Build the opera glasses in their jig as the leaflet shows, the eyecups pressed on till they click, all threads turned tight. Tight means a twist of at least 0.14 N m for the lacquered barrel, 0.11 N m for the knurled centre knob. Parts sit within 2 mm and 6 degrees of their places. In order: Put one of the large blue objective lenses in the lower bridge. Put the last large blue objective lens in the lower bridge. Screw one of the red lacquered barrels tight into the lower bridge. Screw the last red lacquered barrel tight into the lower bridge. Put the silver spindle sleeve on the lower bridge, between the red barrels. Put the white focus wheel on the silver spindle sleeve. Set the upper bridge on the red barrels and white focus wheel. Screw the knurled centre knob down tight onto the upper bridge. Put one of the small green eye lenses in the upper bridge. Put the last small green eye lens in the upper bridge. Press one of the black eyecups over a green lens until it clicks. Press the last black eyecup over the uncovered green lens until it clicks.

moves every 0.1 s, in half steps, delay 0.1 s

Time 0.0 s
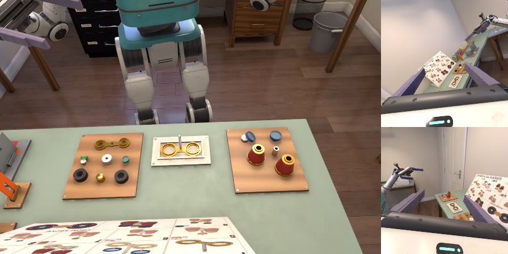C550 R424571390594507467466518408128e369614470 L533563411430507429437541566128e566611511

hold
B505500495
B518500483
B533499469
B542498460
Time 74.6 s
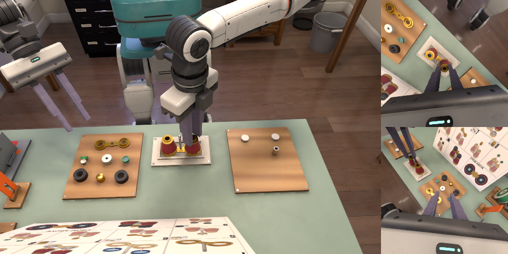C550 R430612348543579456429500430035e355596424 L496625347500600500554500584025e556554392

L500500500500398500500
L500502500500398500500
L500500500500398500500
L500500500500396500500
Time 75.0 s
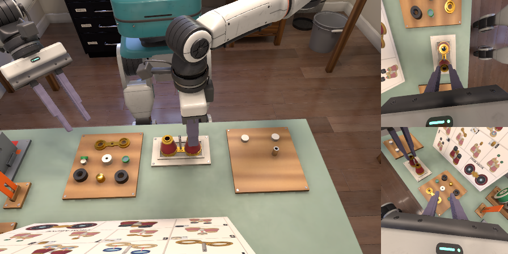C550 R430612348543579456429500430035e355596424 L496625347500600500479500598025e556554392

L500500500500396500500
L500500500500398500500
L500500500500398500500
L500500500500398500500
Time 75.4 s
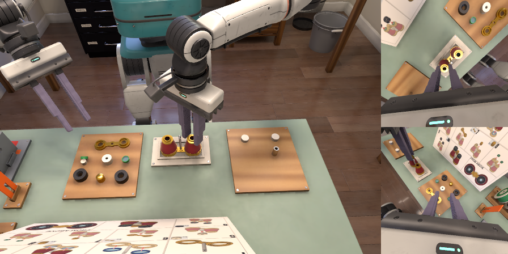C550 R430612348543579456429500430035e355596424 L496625347500600500422500562025e556555392

L500500500500398498500
L500500500500398498500
L500500500500398500500e502496500
L500500500500398500500
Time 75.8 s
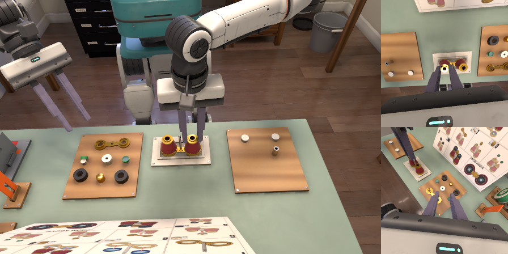C550 R430612348543579456429500430035e355596424 L496625347500600500402500479025e556556392

L500500500500398500500
L500500500500398500500
L502502500500402500500
L500502500500430500500
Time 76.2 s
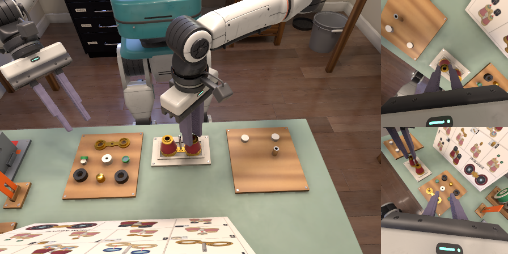C550 R430612348543579456429500430035e355596423 L496625347500600500445500417025e556556392

L500500500500460500475
L500500500500482500500
hold
hold
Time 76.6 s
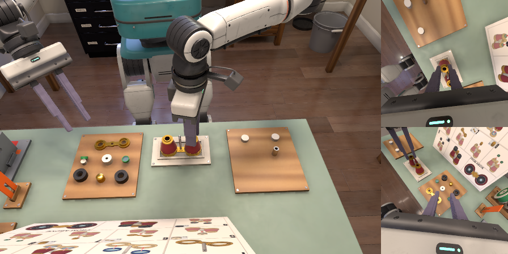C550 R430612348543579456429500430035e355596423 L496625347500600500479500402018e556557392

L500502500500508500500
L500502500500546500500
L500502500500588500500
L500502500500604500500
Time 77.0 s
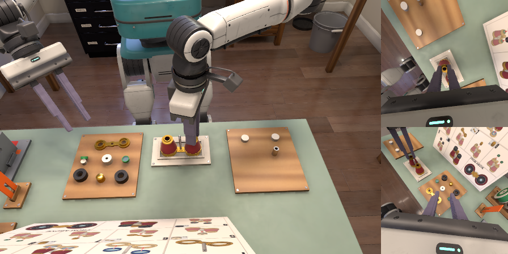C550 R430612348543579456429500430035e355596423 L496625347500600500465500406017e556557392

L500502500500606500500
L500502500500608498500
L500502500500608498500
L500502500500608500500
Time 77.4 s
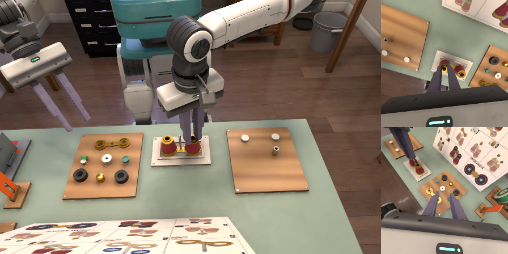C550 R430612348543579456429500430035e355596423 L496625347500600500412500452017e556556392

L500502500500608500500
L500502500500608500500
L500502500500608500500
L502502500500608500500
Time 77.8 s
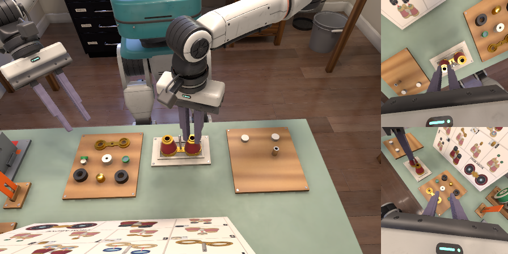C550 R430612348543579456429500430035e355596423 L496625347500600500409500541017e556555392

L502502500500608498500
L502502500500606498500
L500502500500606500500
L500502500500608500500
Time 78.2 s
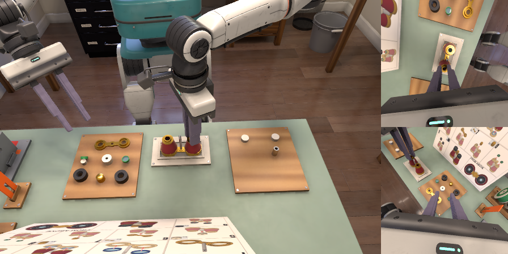C550 R430612348543579456429500430035e355596423 L496625347500600500468500595017e556554392

L500502500500608500500
L500502500500608500500
L500500500500608500500
L500500500500608500500
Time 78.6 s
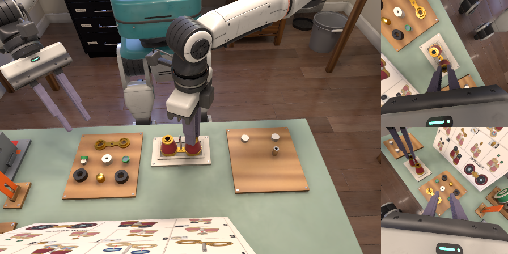C550 R430612348543579456429500430035e355596423 L496625347500600500547500588017e556554392

L500500500500610500500
L500500500500610500500
L500500498500610500500
L500500500500610500500
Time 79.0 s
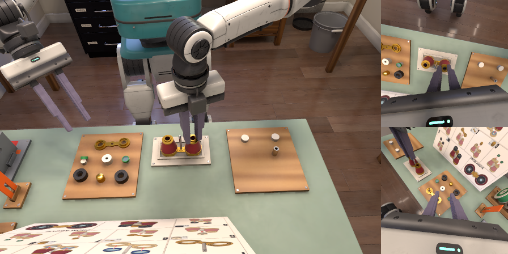C550 R430612348543579456429500430035e355596423 L496625347500600500597500526018e556553392

L500500500498602500500
L500500500498564500500
hold
hold
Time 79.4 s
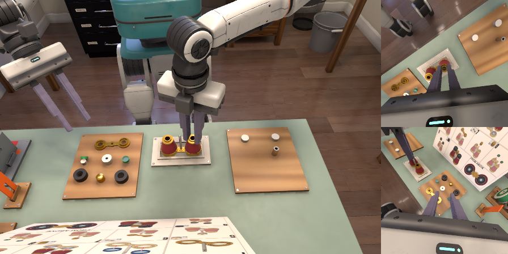C550 R430612348543579456429500430035e355596423 L496625347500600500592500462017e556553392

hold
L500500500500502500510
L500500500500502500508
hold
hold
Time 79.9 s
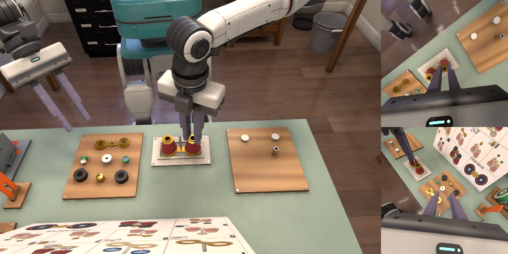C550 R430612348543579456429500430035e355596423 L496625347500600500591500458017e556553392

hold
hold
L502494500500498500500
L508480500500494500500
L522476499500482500500
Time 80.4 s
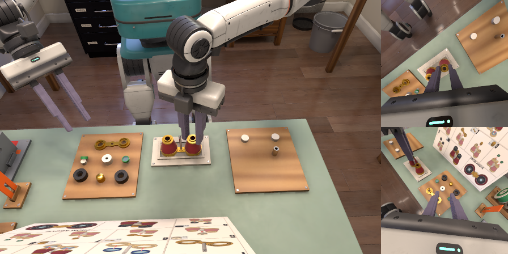C550 R430612348543579456429500430035e355596423 L496625347500600500591500458025e556553392

L540484497500466500500
L558494495500452500500
L572498494502442500500
L580500492502436500500
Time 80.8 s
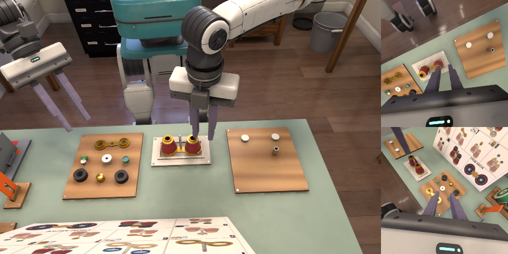C550 R430612348543579456429500430035e355596423 L505621346500600499598500481025e562551395

L580500492500434500500
L581500494500434500500
L581500494500434500500e541490527
L581500494500434500500e537490526
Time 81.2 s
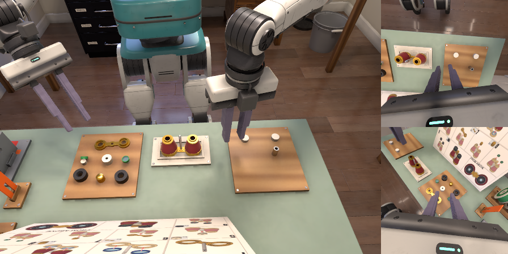C550 R430612348543579456429500430035e355596423 L523621344500600500595500531025e573551401

L580500492500436500500e533500525
L576502493500440500500
L567502495500446498500
L548504495500458498500
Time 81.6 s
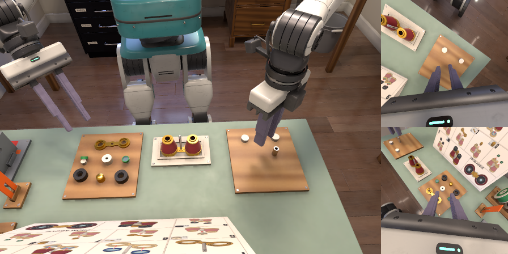C550 R430612348543579456429500430035e355596423 L538621343500600500573500568025e580550407

L528512498500476500500
L514514499500490500500
L506508499
hold
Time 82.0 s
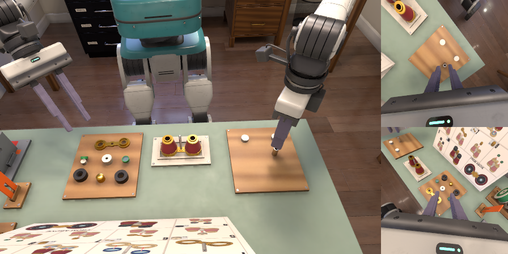C550 R430612348543579456429500430035e355596423 L548623342500600500552500585025e583551409

hold
hold
hold
L500512500
L500524500
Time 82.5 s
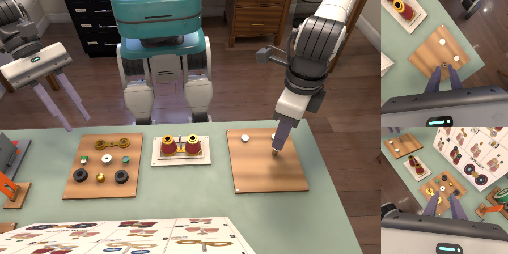C550 R430612348543579456429500430035e355596423 L548624342500600500552500585025e583551409

L500532502
L500530500500498500500
L500526500
L498520500
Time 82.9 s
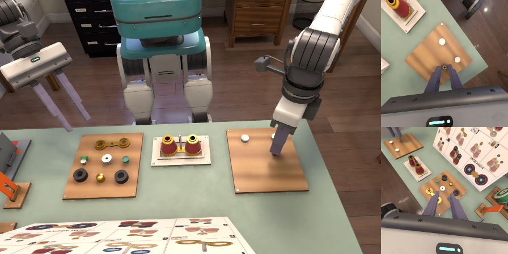C550 R430612348543579456429500430035e355596423 L548630342500600500552500586025e582554409

L498510500
L500504500
hold
L500500500500500500475
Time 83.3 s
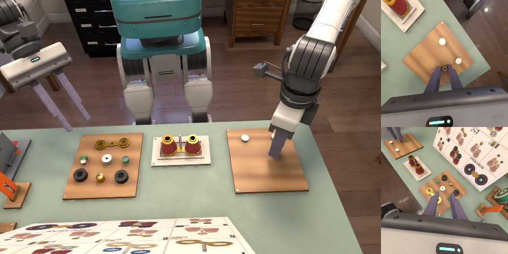C550 R430612348543579456429500430035e355596423 L548632342500600500552500586025e582555408

L500500500
hold
hold
hold
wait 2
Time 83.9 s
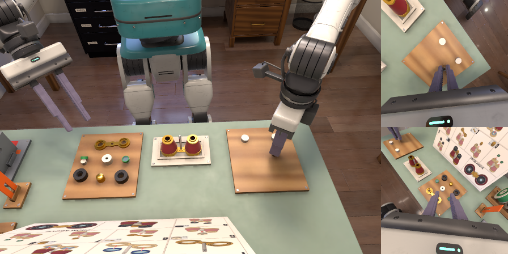C550 R430612348543579456429500430035e355596423 L548632342500600500552500586011e582555408

hold
L500482500
L498460500
L488434501500498500500
L474420502500494500500
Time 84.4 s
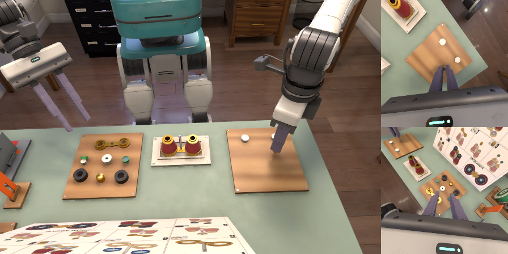C550 R430612348543579456429500430035e355596423 L547626342500600500551500586011e582553409

L446426504500486500500
L421446506502478500500
L405470508502474500500
L395490508500472500500e453486466
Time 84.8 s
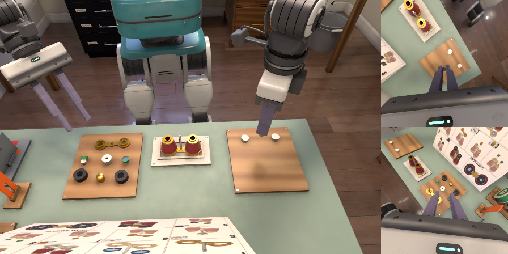C550 R430612348543579456429500430035e355596423 L537613343500600500542500591011e579547405

L393500508500472500500e446494463
L393498508500472502500e440498463
L393500508500472502500
L395500508498472500500
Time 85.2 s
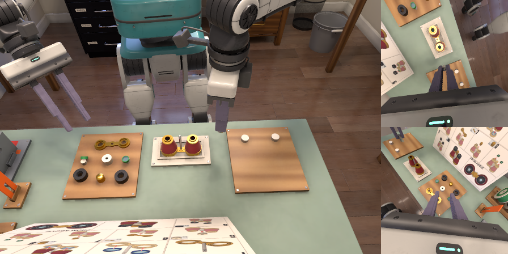C550 R430612348543579456429500430035e355596423 L510612345500600501519499598011e567546397

L405500508498474500500
L421502506500478502500
L449510503500486502500
L474516502498494500500
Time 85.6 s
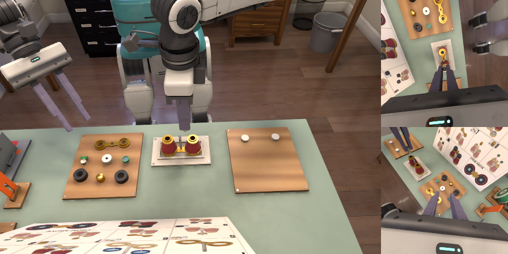C550 R430612348543579456429500430035e355596423 L491612347500600501501499600011e552546391

L490512500498498500500
hold
L500502500
hold
hold
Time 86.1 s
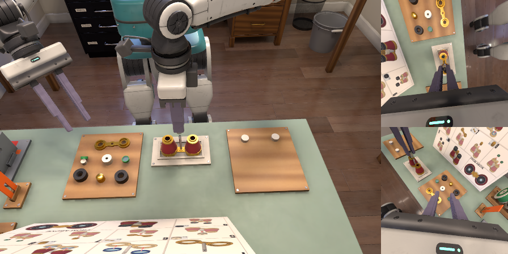C550 R430612348543579456429500430035e355596423 L489614347500600500500500600011e550547390

hold
L500510500
L500520500
L500520500
L500518500
